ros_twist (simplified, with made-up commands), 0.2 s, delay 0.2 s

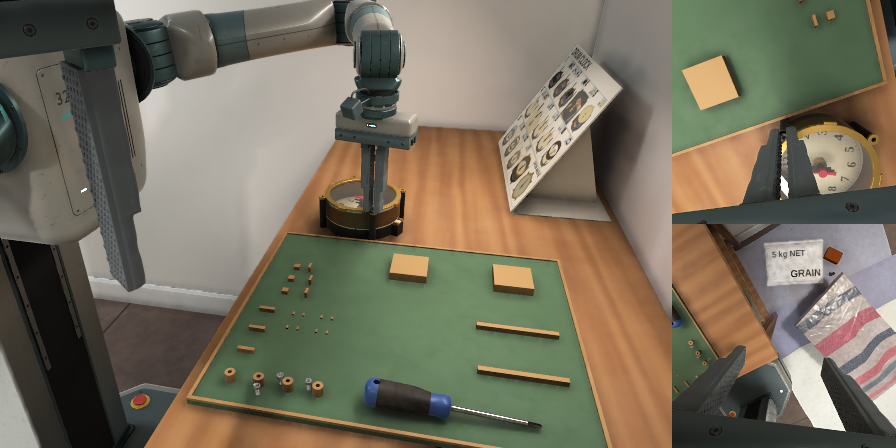R 428 -487 347, 0 0 -100, -58 -81 0, 92. L 509 182 82, 0 -1 -100, -98 19 0, 8. Base. Camera 626 -665 508, -19 86 -48, 98 21 0

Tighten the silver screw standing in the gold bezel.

right_twist: {linear: {x: 0.000, y: 0.000, z: 0.000}, angular: {x: 0.00, y: 0.00, z: 0.00}}
right_gripper: {position: 0.092}
left_twist: {linear: {x: 0.000, y: 0.000, z: 0.000}, angular: {x: 0.00, y: 0.00, z: -1.95}}
left_gripper: {position: 0.000}
cmd_vel: {linear: {x: 0.000, y: 0.000}, angular: {z: 0.00}}
